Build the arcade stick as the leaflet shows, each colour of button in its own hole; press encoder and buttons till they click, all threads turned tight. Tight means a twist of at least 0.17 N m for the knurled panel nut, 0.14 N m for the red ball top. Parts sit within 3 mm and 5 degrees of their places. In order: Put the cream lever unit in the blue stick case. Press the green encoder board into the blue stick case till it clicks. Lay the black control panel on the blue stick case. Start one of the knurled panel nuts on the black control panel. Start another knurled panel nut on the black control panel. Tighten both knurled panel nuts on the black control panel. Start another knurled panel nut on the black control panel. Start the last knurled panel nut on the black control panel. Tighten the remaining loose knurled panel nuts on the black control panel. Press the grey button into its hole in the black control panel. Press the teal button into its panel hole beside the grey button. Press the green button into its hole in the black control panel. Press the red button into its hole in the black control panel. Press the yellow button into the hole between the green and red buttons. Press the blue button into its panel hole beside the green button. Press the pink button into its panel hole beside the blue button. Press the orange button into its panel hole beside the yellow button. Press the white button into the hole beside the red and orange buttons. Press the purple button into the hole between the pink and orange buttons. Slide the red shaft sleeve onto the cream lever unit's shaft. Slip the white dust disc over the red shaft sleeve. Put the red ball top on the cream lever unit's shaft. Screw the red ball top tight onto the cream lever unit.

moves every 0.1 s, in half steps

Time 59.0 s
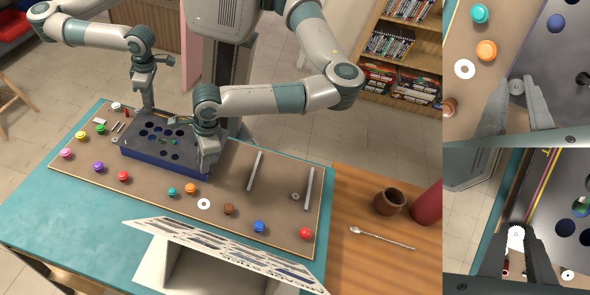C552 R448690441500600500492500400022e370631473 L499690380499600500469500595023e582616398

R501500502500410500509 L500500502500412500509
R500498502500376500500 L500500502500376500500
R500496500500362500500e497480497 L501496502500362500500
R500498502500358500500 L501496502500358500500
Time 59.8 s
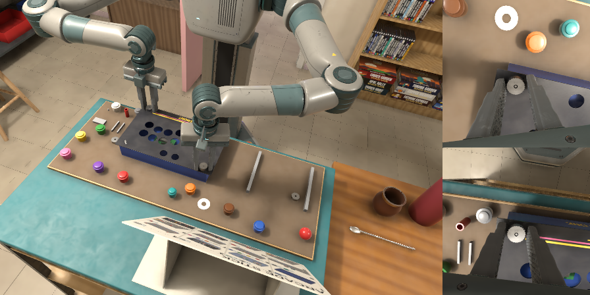C552 R448690441500600500598500479031e370626472 L499690380500600500401500483032e582619399

R501498502500356500500 L500498502500356500500
R501498502500356500500 L501498502500356500500
R501498502500356500500e499480498 L501498502500356500500e496504499
R501498502500356500500 L501498502500358500500
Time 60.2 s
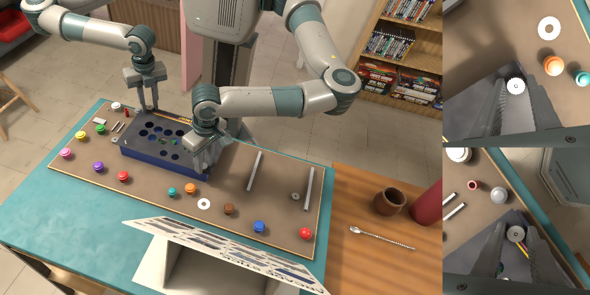C552 R448690441500600500584500555031e370624471 L499690380500600500442500418032e582620399

R500498502500356500500 L501498502498358500500
R500498502500358500500 L501498502498358500500
R500498500500358500500 L500498502500358500500
R500498500500358500500e500484498 L500498502500358500500
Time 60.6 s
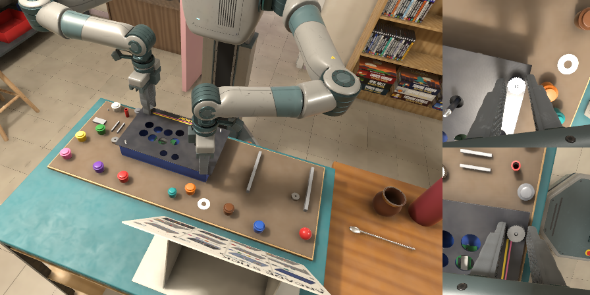C552 R448690441500600500530500595031e369621471 L499690380501600500507500400032e582621399

R500498502500356500500 L500498502500358500500
R501498502500356500500 L501498502500358500500
R501498502502356500500e501484496 L501498502500356500500
R501498502500356500500 L501498502500356500500
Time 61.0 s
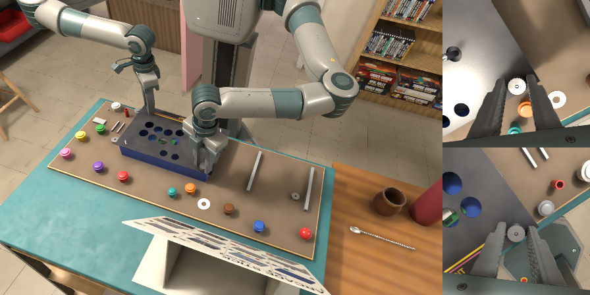C552 R448690441500600500454500589031e369618471 L499690380500600501575500434032e582623399

R500498500500356500500 L501498502498356500500
R500498502500358500500e500482498 L500498502498358500500
R500498502500358500500 L500498502500358500500
R501498502500358500500 L500498502500358500500
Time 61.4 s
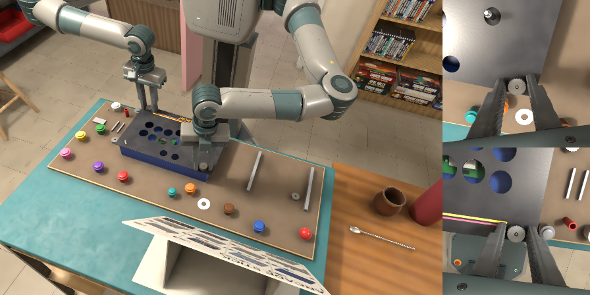C552 R448690441500600500405500530031e369616471 L499690380500600500600500506032e582626399

R501498502500356500500 L500498502500358500500
R501498502500356500500 L501498502500358500500
R501498502500370500493e503484497 L500498502500372500493e496510501
R501498502500444500500 L501498502500444500500
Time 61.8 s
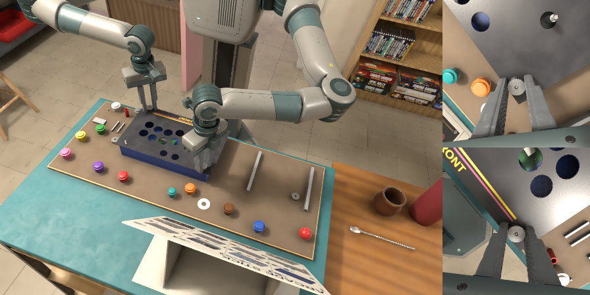C552 R448690441500600500414501449025e369614470 L499690380499600500562500578025e582628400

R500498502500528502491 L501498502500528500491
R501498502500596502500 L501498502500596500500
R501498502500628500500 L501498502500628500500
R501498502500640500500e500516502 L500498502500640500490
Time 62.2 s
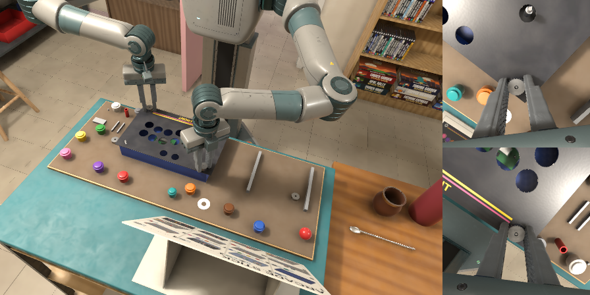C552 R448690441500600500400500492023e369614470 L499690380500600501590500543024e582627400

R501498502500644500500 L500498500500642500500
R501498502500644500490 L500498500500642500500
R501498502500644500500e500514502 L500498500500644500500
R501498502500644500500 L500498500500644500500
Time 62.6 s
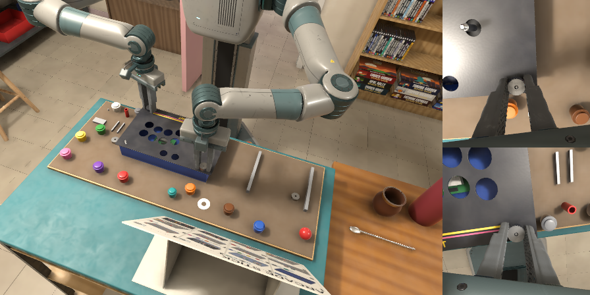C552 R448690441500600500424500565023e369617470 L499690380500600501594500467024e582625399

R501498502500644500500 L500496500500644500500
R501498502500644500500 L498496500500644502500
R501498502500644500500e500516502 L498496501500644502500
R501498502500644500500 L498496501500644502500
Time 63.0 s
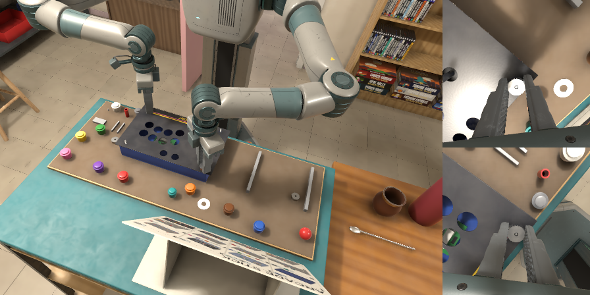C552 R448690441500600500482500598023e369619471 L499690380501600500552500414024e581623399

R501498502500644500500 L498496501500644502500
R501498502498644500500e500514502 L498496501500644502500
R501498502498644500500 L498496501500644502500e499486498
R501498502498646500500 L497496503500644502500
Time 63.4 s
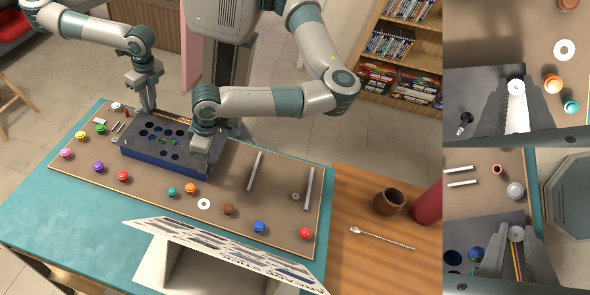C552 R448690441500600500565500576023e369621471 L499690380501600499467500406024e582621399

R501496502498646500500 L497496503502644500500
R502496500500646500500 L497496503502644500500
R502496500500646500500 L497496503502646500500
R501498502500648500500e504518501 L500496502500646500500
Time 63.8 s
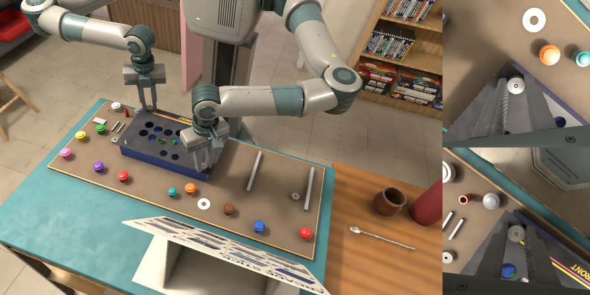C552 R448690441500600500598500518025e369625472 L499690380500600500415500448025e582619399

R501498502500640500500 L500496500500638502500
R501498502500602500500 L500498500500600502490
R501498502500558500490 L500498502500560500490
R501498502500526500490 L500498502500526500490
